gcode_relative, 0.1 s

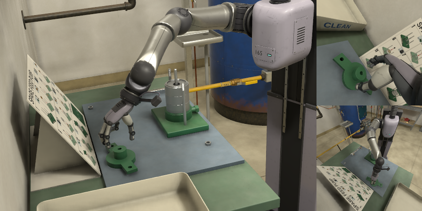R 695 -48 78, -1 0 -100, 98 -21 -1, 60, tips 13 3 105, 20 76 106, 6 76 105, -8 34 56. Base. Camera 1228 890 658, -53 -74 -41, -79 61 -8

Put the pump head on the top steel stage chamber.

G91 G1 X0.0 Y0.0 Z0.0 A0.0 B0.0 C0.0 S59.8
